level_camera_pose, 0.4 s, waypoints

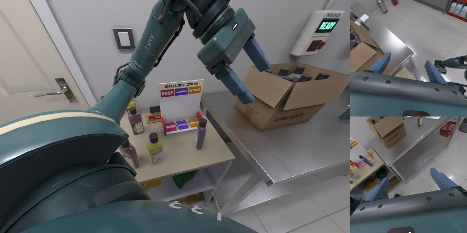R 478 102 -256, 24 59 77, 94 3 -33, 110. L 163 93 231, 72 66 -22, -56 36 -74, 92. Base. Head 42 39. Camera 512, 0 63 77, 100 0 0
R619526186524559577594503467110 L541523308572566478444536426092 B500500500 E500500

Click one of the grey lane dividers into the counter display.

L525537320570570485451531418034
